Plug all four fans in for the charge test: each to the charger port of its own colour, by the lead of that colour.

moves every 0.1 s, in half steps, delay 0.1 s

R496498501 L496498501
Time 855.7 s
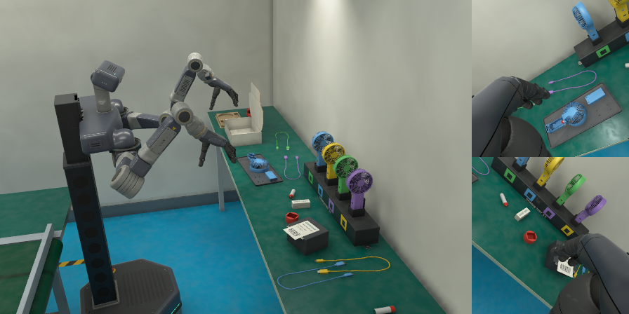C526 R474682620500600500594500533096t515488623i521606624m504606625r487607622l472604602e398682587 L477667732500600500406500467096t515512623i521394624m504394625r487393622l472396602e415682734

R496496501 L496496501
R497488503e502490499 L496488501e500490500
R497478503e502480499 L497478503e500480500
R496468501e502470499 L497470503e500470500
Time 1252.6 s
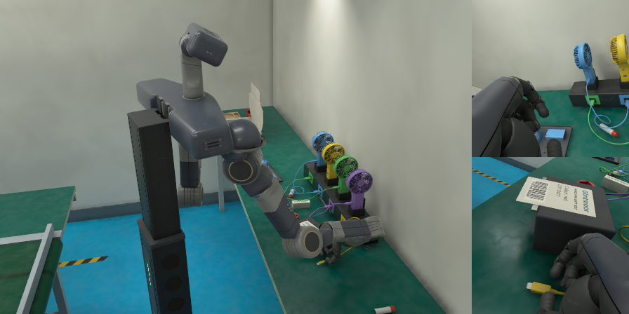C526 R568762576460590484462500593010t517529606i518564608m506543574r490541566l478539560e542699521 L496690682546589505438536430017t517475606i517430608m506456574r490459566l479461560e448713614

R494518500500486500500
R496520499500496500500
R498520499
R499516498
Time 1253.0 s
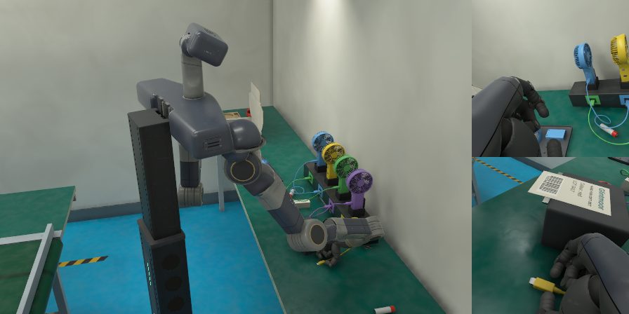C526 R568767576461590480454500589010t517529606i518564608m506543574r490541566l478539560e544697524 L496690683546588505438536430017t517475606i517430608m506456574r490459566l479461560e448713614

R499514498
R498516499t500500501
R498516499t499500501
Rt499504500i500496500m500500499r500500499l501500499
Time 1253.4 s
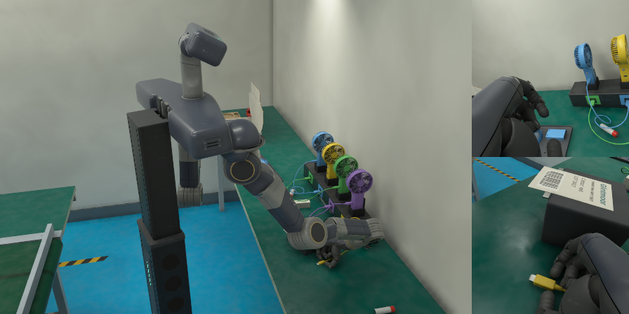C526 R568767576461590480454500589009t519529605i518564606m506543574r490541566l478539560e544697525 L495690682547588505438537430017t517475606i517430608m506456574r490459566l479461560e448712614

Rt500509498i501492498m500500497r500500497l501500497
R497512497t500513496i502488496
R497500497t499512496m500500497r500500497
R497484497t499510497i501491497m500500497r500500497l500500498
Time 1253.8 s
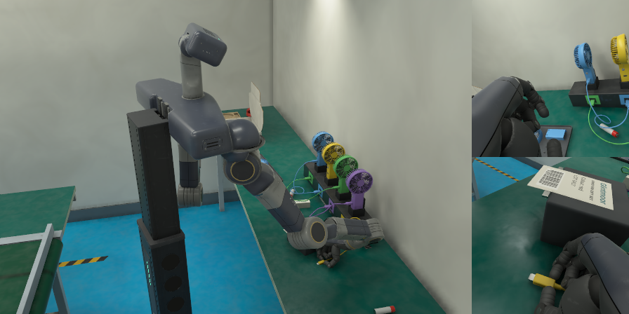C526 R568768576461590480454500589002t520535604i519559605m506543571r490540563l479539557e544697524 L496690683546588505438536430017t517475606i517430608m506456574r490459566l479461560e448713614

R495472497t500511496i501490496m500500497l500500498
R495464497t500507497i501492497m500500497r500500497l501501498
R495456497t499503498i500495498m500500497r500500497l501501498
R495450497m500500497l500501498
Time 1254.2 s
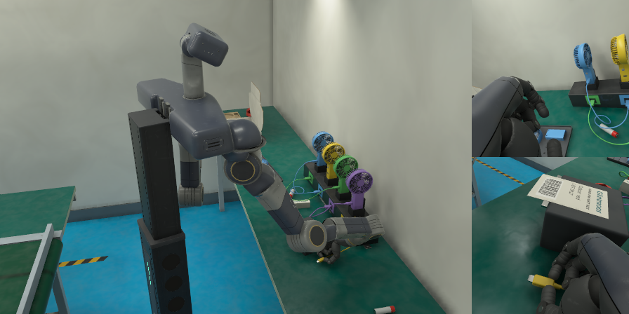C526 R568762576461590480454500589001t519536606i519560607m506544568r491540560l479540555e542698521 L496690682546588505438536430017t517475606i517430608m506456574r490459566l479461560e448713614

R496456499t500503498m500500497r499501497l500500498
R496468499t501505498i501494497m500500497l500500498
R496482499
R498494499
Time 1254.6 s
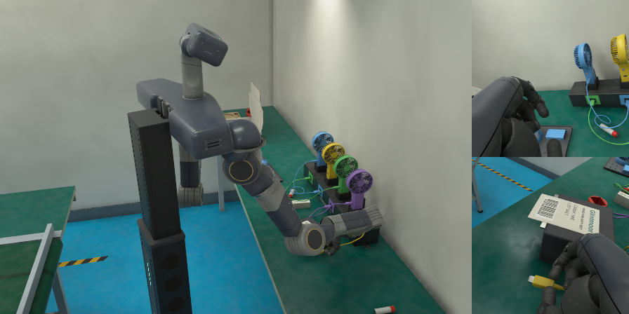C526 R567753576461590480454500589001t518535605i518559607m506544564r490541557l479540552e541699519 L496690683546588505438536430017t517475606i517430608m506456574r490459566l479461560e448713614

Rm500502499r500501499l500501499
hold
hold
hold
R498488501499508502500
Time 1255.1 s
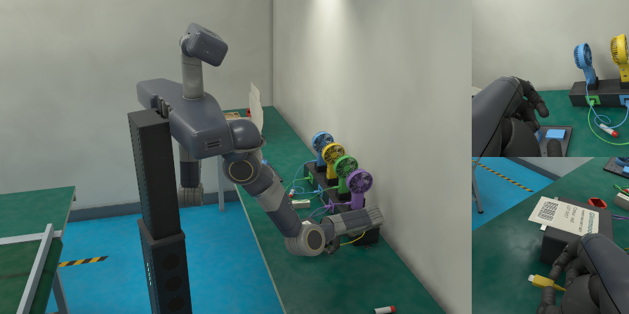C526 R567753576461590480454500589002t519535605i518559607m506545563r490542556l478541551e541699519 L496690683546588505438536430017t517475606i517430608m506456574r490459566l479461560e448713614

R495478504497518505500e495500489
R493470506498526507500
R491464507498534509500
R491462511498538509500
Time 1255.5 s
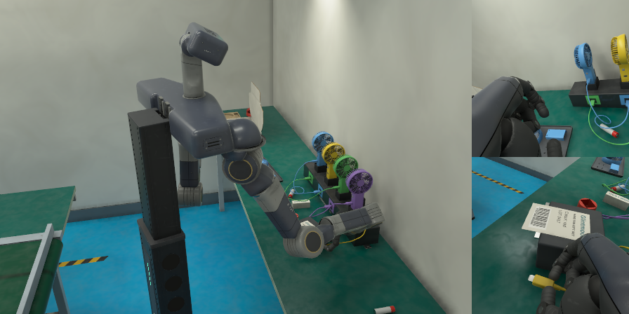C526 R566748577455588485469500595002t519535605i518559607m506545563r490542556l478541551e538700516 L496690683546588505438536430017t517475606i517430608m506456574r490459566l479461560e447712613

R489466513498538509500
R492470515500538506500
R493474519499538504500
R494478523499538504500
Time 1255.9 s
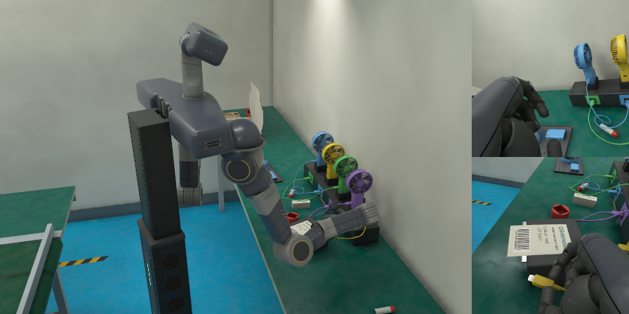C526 R564741581448585499497500600002t519535605i518559607m506545563r490542556l478541551e529705515 L496690682546588505438536430017t517475606i517430608m506456574r490459566l479461560e447712613

R493484525501538502500
R496488528500538500500
R496492530500538500500
R496496530500534500500
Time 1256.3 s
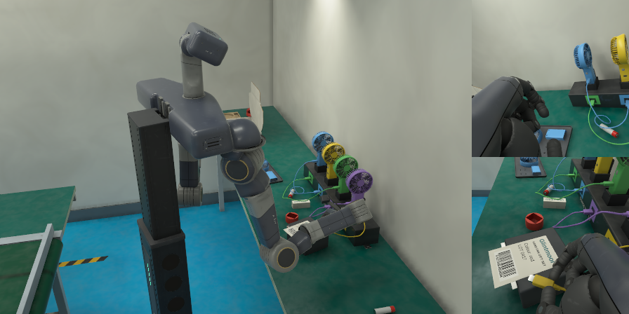C526 R563738586448584512523500597002t519535605i518559607m506545563r490542556l478541551e521708516 L496690682546588505438536430017t517475606i517430608m506456574r490459566l479461560e447712613

R497498526500528500500
R497498520499520498500
R498498513501514498500
R498500507502508499500
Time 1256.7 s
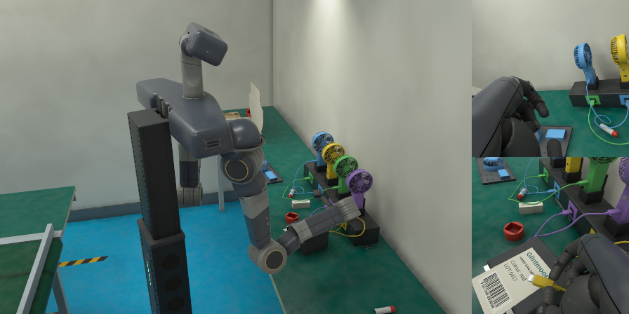C526 R563737593452585523544500590002t519535605i518559607m506545563r490542556l478541551e513711519 L496690683546588505438536430017t517475606i517430608m506456574r490459566l479461560e447712613

hold
hold
hold
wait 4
R499500498 B500502499
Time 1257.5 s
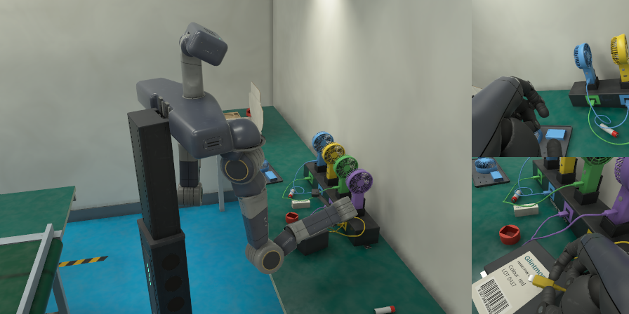C526 R563737594453584525546500589002t519535606i518559607m506545563r490542556l478541551e512711519 L496690683546588505438536430017t517475606i517430608m506456574r490459566l479461560e447712613

B500506497
B500513493
R496498501 B501521490
R495498504498500499500 B501528487
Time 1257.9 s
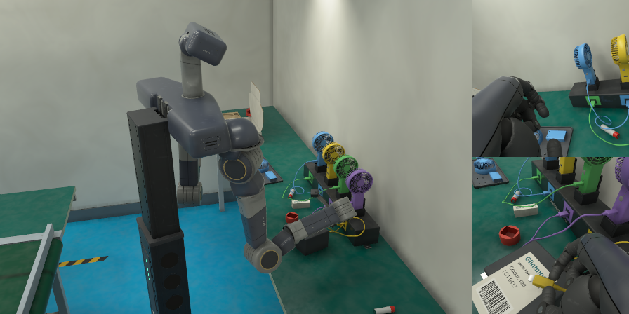C526 R562738595453584526548499588002t519535606i518559607m506545563r490542556l478541551e510711521 L496690685546589505437537431017t517475606i517430608m506456574r490459566l479461560e446712616

B501534483
B502540480
B502546477
B502551475
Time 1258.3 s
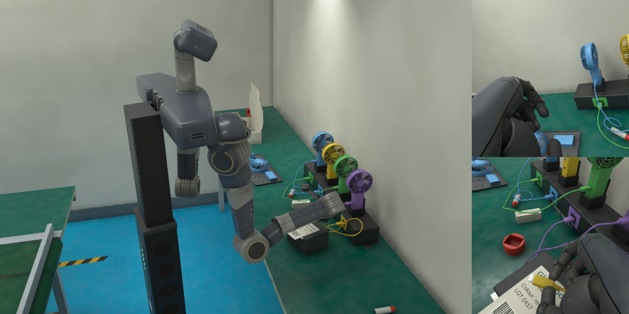C526 R557738604455585528552500585002t519535606i518559607m506545563r490542556l478541551e502711532 L496690697547588502434536435017t517475606i517430608m506456574r490459566l479461560e443712630

B503555473
B504559471
B503562469
B503565467
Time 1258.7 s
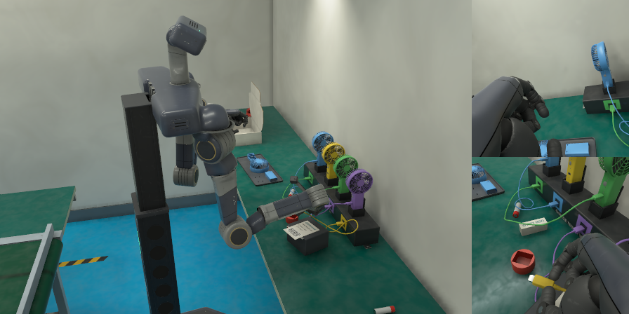C526 R551738618457585532560500580002t519535606i518559607m506545563r490542556l478541551e490711550 L497690717547589498428536441017t517475606i517430608m506456574r490459566l479461560e439712653

B504567466
B504568466
B504568466
B504568466
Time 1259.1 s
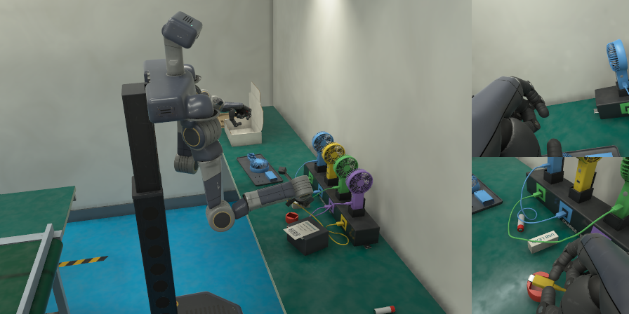C526 R544738636461585536568500574002t519535606i518559607m506545563r490542556l478541551e477711574 L501690739546588493422536448017t517475606i517430608m506456574r490459566l479461560e437712681

B504567466
B503565467
B503563469
B503560471
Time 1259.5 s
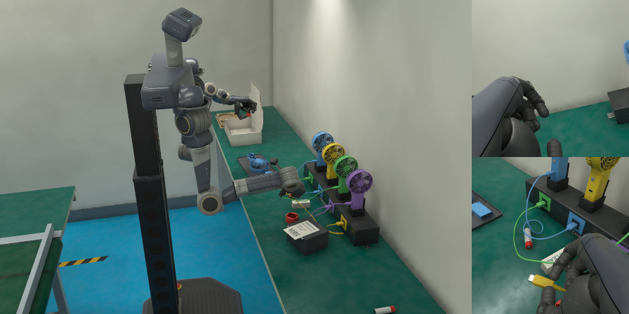C526 R540738654465585539575500566002t519535606i518559607m506545563r490542556l478541551e467711599 L508690761545588488417536457017t517475606i517430608m506456574r490459566l479461560e438712710

B503556472
B503552474
B502547477
B502541479
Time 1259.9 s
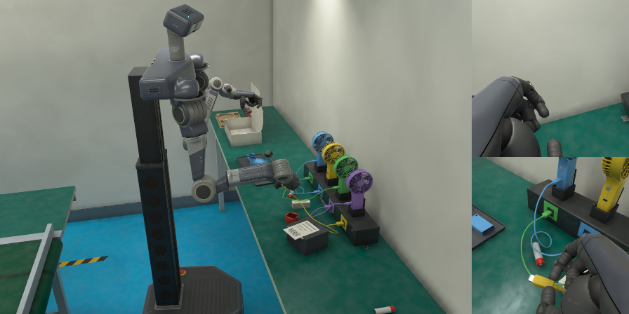C526 R538738669468585542580500560002t519535606i518559607m506545563r490542556l478541551e460711621 L515690779544588484414536464017t517475606i517430608m506456574r490459566l479461560e441712734

B501535482
B501529486
B501522489
B501515492
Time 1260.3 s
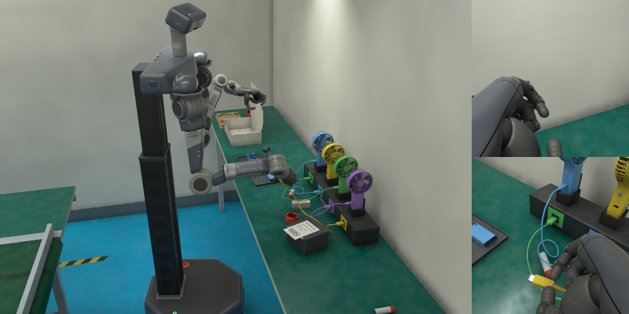C526 R537738678470585544583500556002t519535606i518559607m506545563r490542556l478541551e456711636 L519690789543588482412536468017t517475606i517430608m506456574r490459566l479461560e444712749

B500509496
hold
hold
hold
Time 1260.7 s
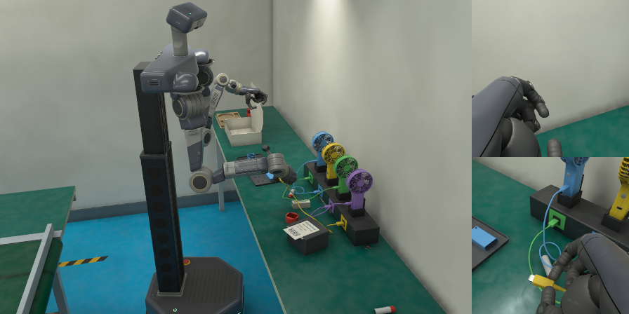C526 R537738680471585544584500555002t519535606i518559607m506545563r490542556l478541551e456711640 L521690791543588482412536469017t517475606i517430608m506456574r490459566l479461560e445712754

hold
hold
hold
hold
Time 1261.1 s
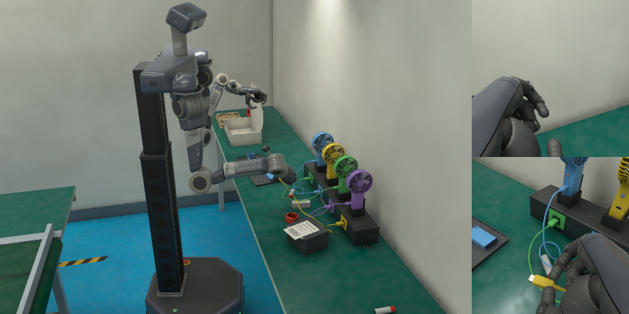C526 R537738680471585544584500555002t519535606i518559607m506545563r490542556l478541551e456711640 L521690790543588482412536469017t517475606i517430608m506456574r490459566l479461560e445712754

hold
hold
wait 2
R504498501500510500500
R511496501499522498500
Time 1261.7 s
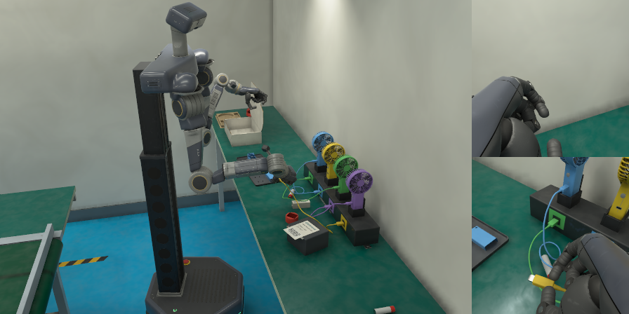C526 R537738680472585545585500552002t519535606i518559607m506545563r490542556l478541551e455711640 L521690791543588482412536469017t517475606i517430608m506456574r490459566l479461560e445712754

R515496502499532498500
R521494502498540499500
R524494504498544499500
R523494506498544499500
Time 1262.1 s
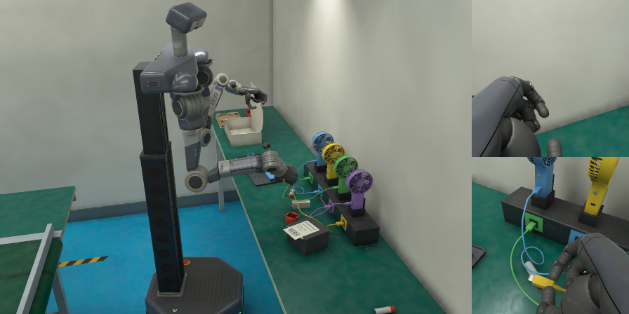C526 R542737680484586549595500531002t519535606i518559607m506545563r490542556l478541551e451712645 L521690791543588482412536469017t517475606i517430608m506456574r490459566l479461560e445712754

R523496506498544499500
R523496506498544499500
R522496504498544501500
R522496504498544501500
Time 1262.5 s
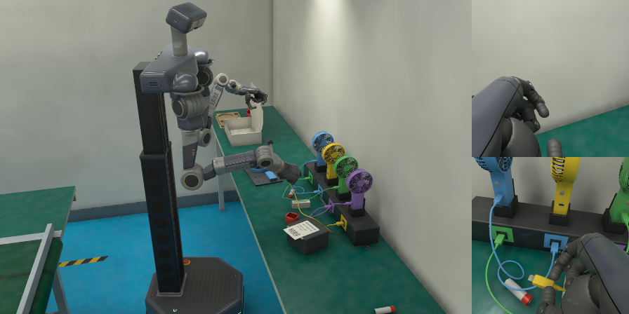C526 R549736682503587550600500493002t519535606i518559607m506545563r490542556l478541551e445713651 L521690791543588482412536469017t517475606i517430608m506456574r490459566l479461560e445712754

R522496504498544501500
R522496504496544501500
R522496504496544501500
R522496504498544501500
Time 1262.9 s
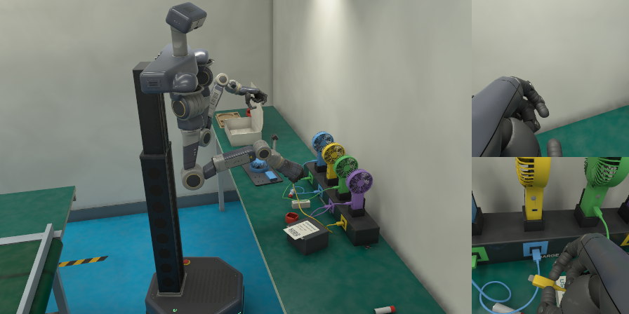C526 R554735682517588545594500465002t519535606i518559607m506545563r490542556l478541551e446713650 L521690791543588482412536469017t517475606i517430608m506456574r490459566l479461560e445712754

R522496504498544501500
R522498504498544501500
R522498504499544502500t501506498i501493496r500501500
R522498504499546502500
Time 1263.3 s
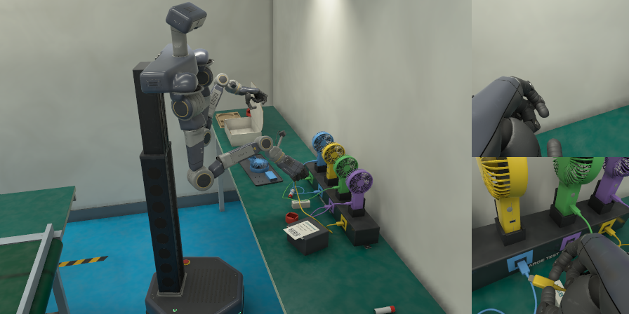C526 R560735683531589535575500434002t519535606i518559607m506545563r490542556l478541551e458711645 L521690791543588482412536469017t517475606i517430608m506456574r490459566l479461560e445712754

R524498504497546503500e585480490
R526498505499544502500t501507497i502492496
R531498506499544502500t501509496i502491495
R534498509499542502500t501510495i502490494
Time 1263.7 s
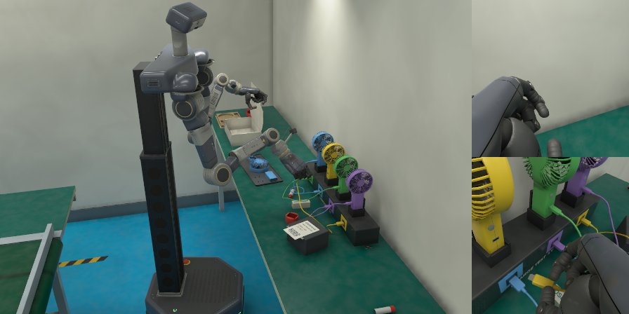C526 R566735684538589523552500415002t519535606i519559607m506545563r490543556l478541551e471708645 L521690791543588482412536469017t517475606i517430608m506456574r490459566l479461560e445712754

R536498510499538502500t501506497i501493496r500501499
R538500508501532502500t500505498i501494497
R533500507500522500500
R524500506500516500500
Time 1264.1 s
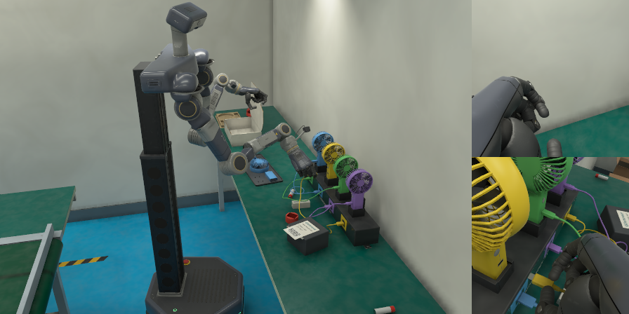C526 R574735685542590512527500404002t520535606i519558607m506545563r490543556l478542551e488701652 L521690791543588482412536469017t517475606i517430608m506456574r490459566l479461560e445712754

R511500503
hold
hold
hold
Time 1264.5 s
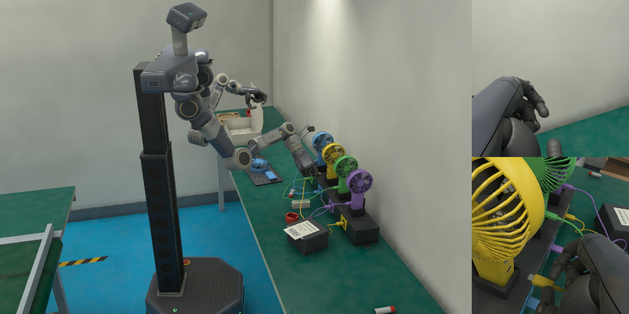C526 R577735686542590509522500403002t520535606i519559607m506545563r490543556l478542551e492698655 L521690791543588482412536469017t517475606i517430608m506456574r490459566l479461560e445712754

hold
R499498498
R499498496
hold
hold
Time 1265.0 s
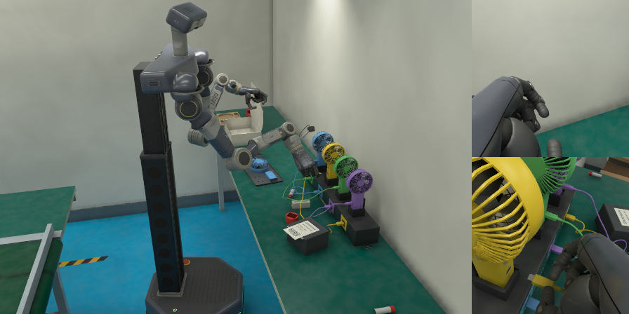C526 R577735686542590510523500403002t519535606i519559607m506545563r490543556l478542551e492698655 L521690791543588482412536469017t517475606i517430608m506456574r490459566l479461560e445712754

hold
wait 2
R509500504499502502500
R521500507497502503500
R523498508497502503500
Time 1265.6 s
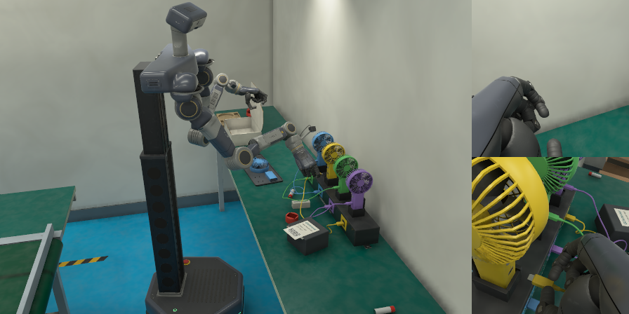C526 R579735686541591509522499402002t519535606i519559607m506545563r490543556l478542551e493697656 L521690791543588482412536469017t517475606i517430608m506456574r490459566l479461560e445712754

R518498505
R511498501
R504498499
R500498500
